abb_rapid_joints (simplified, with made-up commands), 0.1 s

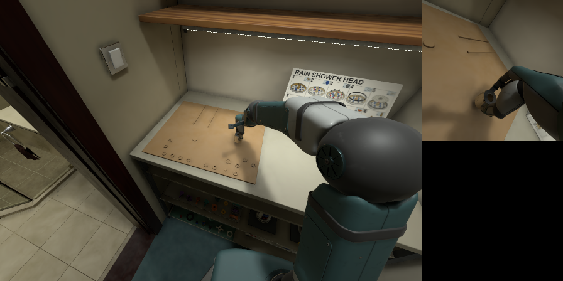R joints -20 16 107 20 0, 583 202 59, 0 0 -100, 94 34 0, 19, tips 15 22 124, 16 69 125, 6 44 64. Torso joints 478. Base. Camera 19 193 581, 68 17 -72, 24 -97 0
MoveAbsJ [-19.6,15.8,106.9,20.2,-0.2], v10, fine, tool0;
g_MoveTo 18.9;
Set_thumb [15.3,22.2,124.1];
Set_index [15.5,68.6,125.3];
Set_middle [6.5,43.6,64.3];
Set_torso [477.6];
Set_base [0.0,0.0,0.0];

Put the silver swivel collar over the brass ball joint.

MoveAbsJ [-17.6,13.0,108.5,21.4,0.0], v150, fine, tool0;
g_MoveTo 4.5;
Set_thumb [16.2,35.7,121.2];
Set_index [17.3,55.5,122.2];
Set_middle [6.5,43.5,63.6];
